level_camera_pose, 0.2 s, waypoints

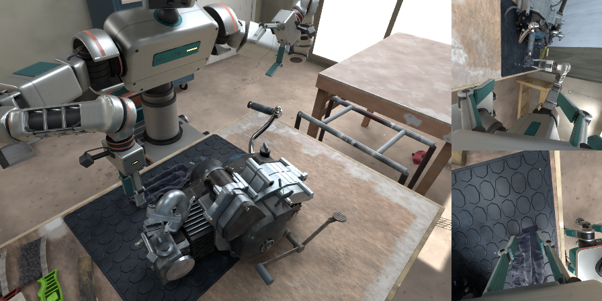R -239 631 558, 0 100 -1, -72 0 70, 49. L 128 394 946, -59 52 -62, -45 -85 -28, 144. Camera 654, 2 64 77, 100 -3 0
R440658390500600499428500570049 L532599487441552438455415472144

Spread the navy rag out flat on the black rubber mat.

R441659388500600500428500570077
